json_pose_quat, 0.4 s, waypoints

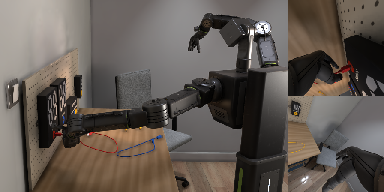R 562 -94 450, 0 0 -100, 100 0 0, 81, tips 13 -10 103, 18 89 104, 3 90 105, -11 90 102, -24 88 86. L 262 770 149, 100 1 -1, 1 3 100, 7, tips 12 -25 104, 13 -54 106, 6 -36 62, -8 -34 55, -18 -32 49. Base. Camera -1047 1079 654, 86 -45 -24, -46 -89 3
{"right": {"position": [0.562, -0.094, 0.450], "rotation": [0.000, -0.707, -0.707, 0.002], "gripper": 0.081, "thumb": [0.013, -0.010, 0.103], "index": [0.018, 0.089, 0.104], "middle": [0.003, 0.090, 0.105], "ring": [-0.011, 0.090, 0.102], "little": [-0.024, 0.088, 0.086]}, "left": {"position": [0.262, 0.770, 0.149], "rotation": [0.502, 0.493, 0.514, 0.491], "gripper": 0.007, "thumb": [0.012, -0.025, 0.104], "index": [0.013, -0.054, 0.106], "middle": [0.006, -0.036, 0.062], "ring": [-0.008, -0.034, 0.055], "little": [-0.018, -0.032, 0.049]}, "base": [0.000, 0.000, 0.000]}

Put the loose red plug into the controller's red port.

{"left": {"position": [0.262, 0.772, 0.156], "gripper": 0.008, "index": [0.013, -0.054, 0.105], "ring": [-0.008, -0.035, 0.055]}}
